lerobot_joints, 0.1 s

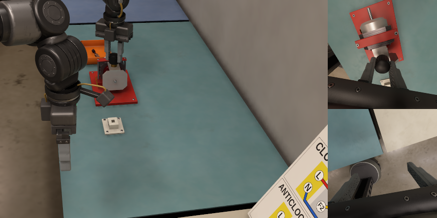R joints -28 136 36 109 -74 36 140, 451 -412 236, 0 0 -100, 0 -100 0, 110. L joints 123 15 -128 89 -62 32 -133, 578 179 139, 0 0 -100, 91 -41 0, 30. Torso joints 677. Camera 508 -1218 868, 15 82 -55, 99 -13 7
{"right_j1.pos": -27.6, "right_j2.pos": 135.7, "right_j3.pos": 35.7, "right_j4.pos": 109.4, "right_j5.pos": -73.7, "right_j6.pos": 36.3, "right_j7.pos": 139.8, "right_grip.pos": 100, "left_j1.pos": 122.7, "left_j2.pos": 14.8, "left_j3.pos": -127.7, "left_j4.pos": 88.5, "left_j5.pos": -62.4, "left_j6.pos": 32.3, "left_j7.pos": -133.2, "left_grip.pos": 27, "t1.pos": 676.7}

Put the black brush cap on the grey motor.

{"right_j1.pos": -27.7, "right_j2.pos": 135.6, "right_j3.pos": 35.7, "right_j4.pos": 109.5, "right_j5.pos": -73.7, "right_j6.pos": 36.3, "right_j7.pos": 139.9, "right_grip.pos": 100, "left_j1.pos": 123.2, "left_j2.pos": 14.6, "left_j3.pos": -129.1, "left_j4.pos": 89.0, "left_j5.pos": -60.8, "left_j6.pos": 32.6, "left_j7.pos": -151.4, "left_grip.pos": 41, "t1.pos": 677.3}
